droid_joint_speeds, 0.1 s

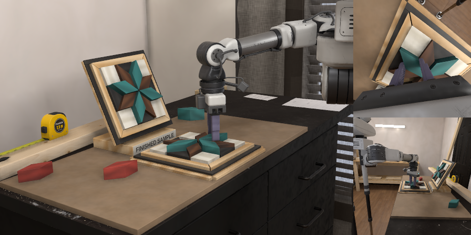R joints 69 103 -90 129 -80 83 15, 608 -25 69, -1 -1 -100, -71 71 0, 37. Torso joints 688. Base. Camera -95 1076 460, 58 -77 -25, -80 -59 -4

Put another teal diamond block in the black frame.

[0.00, 0.00, 0.00, 0.01, -0.01, -0.01, 0.01, 0.53, 0.000, 0.000, 0.000, 0.00]
